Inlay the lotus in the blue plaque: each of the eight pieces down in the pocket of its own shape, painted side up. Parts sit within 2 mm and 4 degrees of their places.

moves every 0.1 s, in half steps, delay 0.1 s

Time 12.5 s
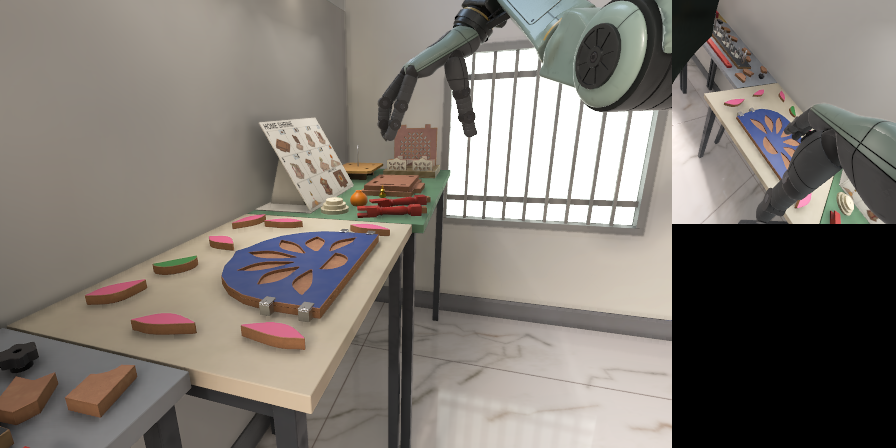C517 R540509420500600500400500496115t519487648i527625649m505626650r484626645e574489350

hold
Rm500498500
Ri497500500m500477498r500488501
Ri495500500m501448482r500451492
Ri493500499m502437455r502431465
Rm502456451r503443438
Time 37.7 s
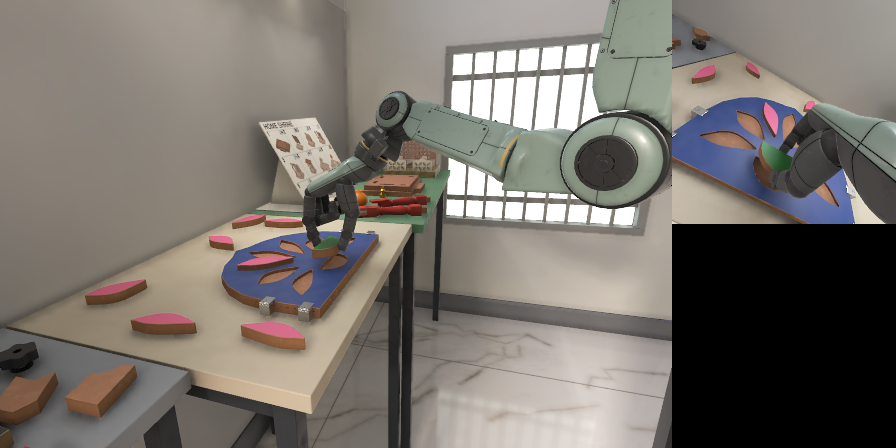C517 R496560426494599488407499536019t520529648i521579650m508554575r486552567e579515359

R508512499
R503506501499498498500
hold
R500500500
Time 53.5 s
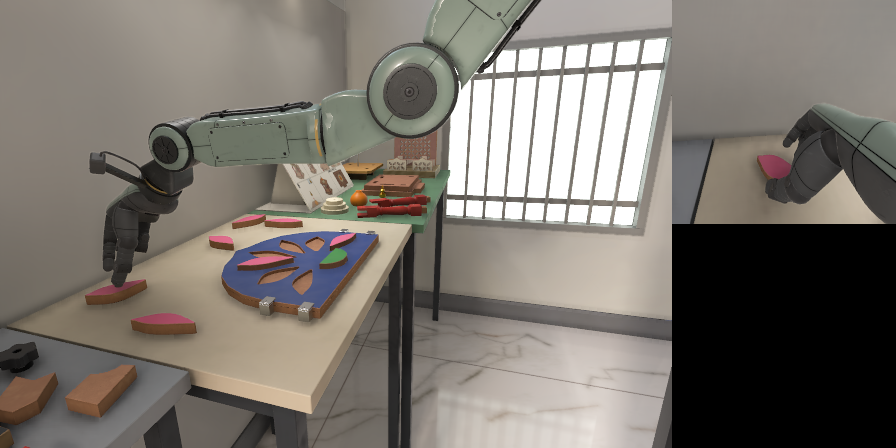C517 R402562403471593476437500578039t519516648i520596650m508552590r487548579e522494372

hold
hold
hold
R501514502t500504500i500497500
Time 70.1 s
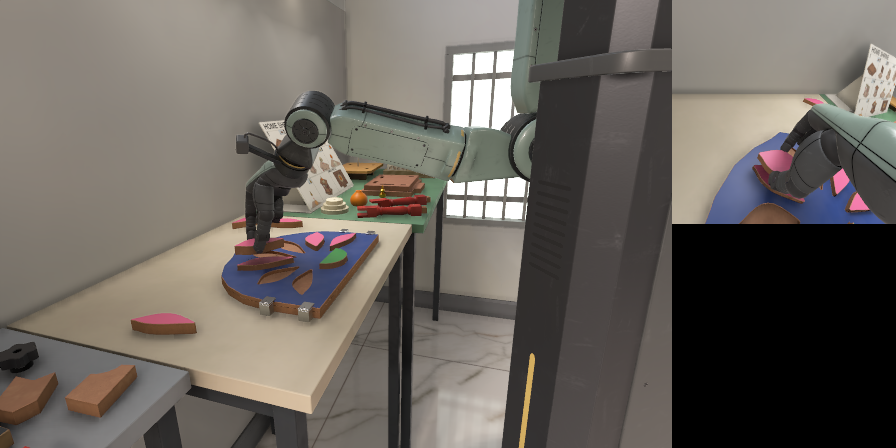C517 R462557424478597488451500587022t520527649i520582650m508554576r487552567e574515397

R542516440498450501500
R526518462498468501500
R513518481498484501500
R504514492497494499500
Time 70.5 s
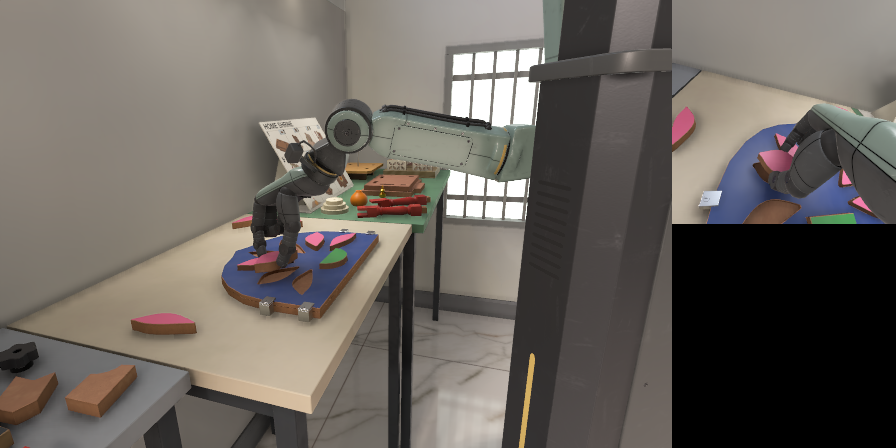C517 R470560412482597482426499567022t520527649i520582650m508554576r487552567e590514396

hold
R500504500498500501500
hold
hold
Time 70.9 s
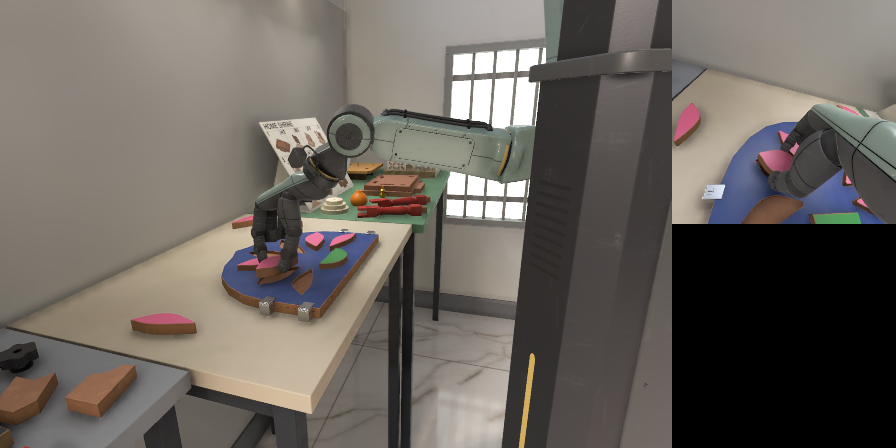C517 R470562411483597481425500566022t520527649i520582650m508554576r487552567e591513395

hold
R500506500
R500510500
R501512502
R501510502
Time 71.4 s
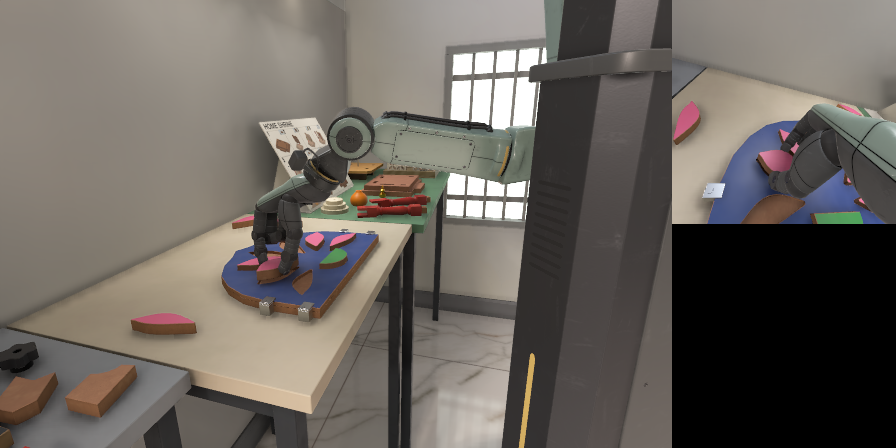C517 R470563411483597480425500566022t520527649i520582650m508554576r487552567e591513395

R500508500
hold
R500502500
hold
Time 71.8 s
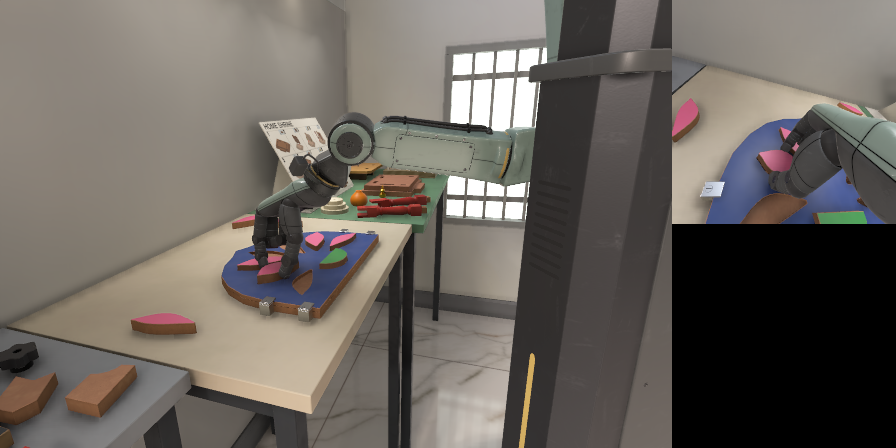C517 R470565412483596480425500566022t520527649i520582650m508554576r487552567e591513395

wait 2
Rt501505499i501495499
R500502500t499500500i500499500
Rt500499500i500501500
R501500497
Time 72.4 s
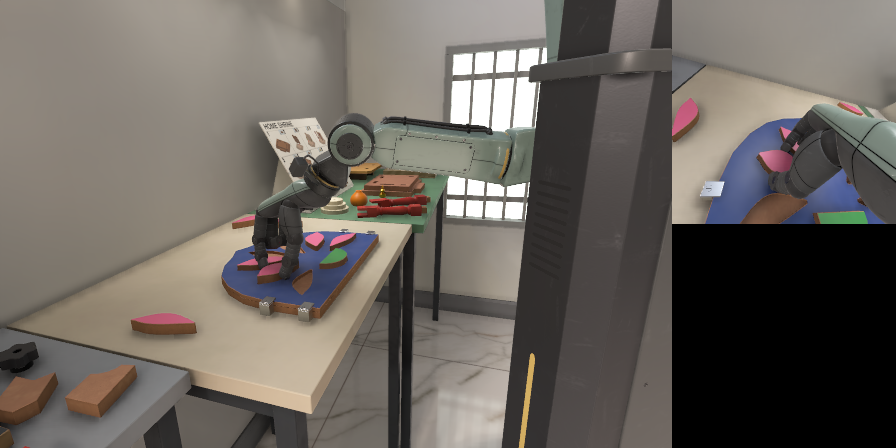C517 R470565412483597480425500566024t519526649i520583650m508554576r487552567e591513395

Rt500499500i500501500
Rt500499500i500501500
Rt500495500i500505500m500500501r500500501
Rt500497500m500499506r500498505
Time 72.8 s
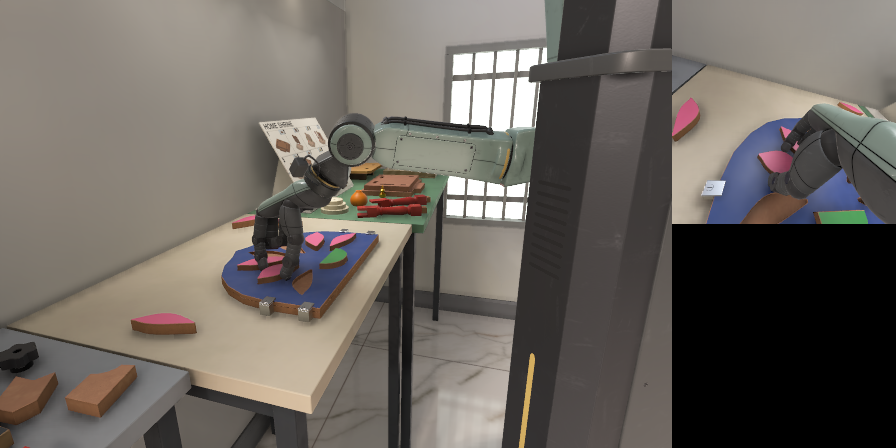C517 R470565411483597480425500566027t519524649i520586650m508554576r487552567e591513395

Rm500500507r500499506
Rm500500507r500499506
R500494500t500499500i500502500m500499506r500499506
R500486500m500499505r500498505
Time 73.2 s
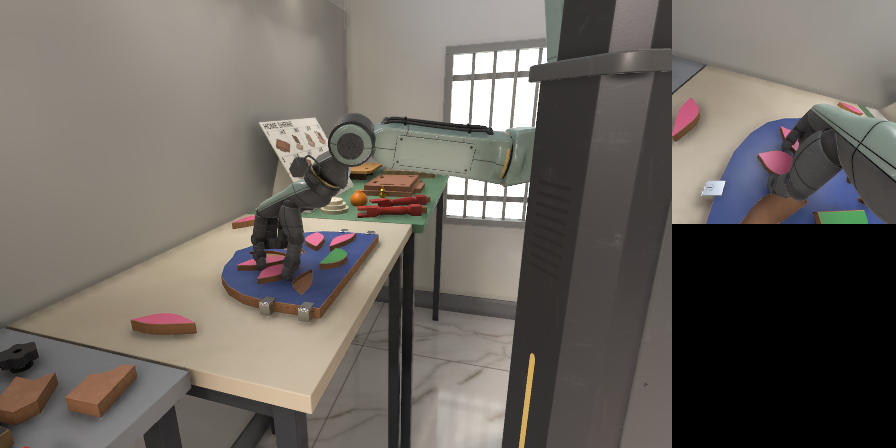C517 R470565411483597480425500566031t519522649i520589650m508554584r487550574e591513395

R500478500m500499504r500498504
R497472499500502500500
R488474489501508497500
R479482480503516495500
